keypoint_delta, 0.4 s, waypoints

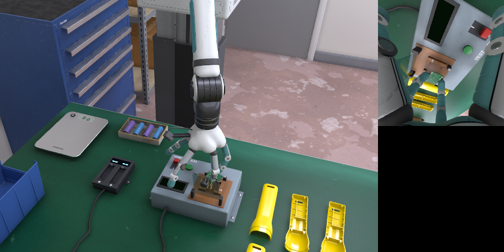R 60 732 776, 2 100 -8, 76 4 65, 158, tips 0 -119 127, 114 -37 128, 70 97 128, -19 28 148, -34 -11 148. Camera 840, 1 60 80, 100 -2 0

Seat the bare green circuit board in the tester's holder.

R483516483537513492501487529t500500500i500500500m500500500r499498499l501502499
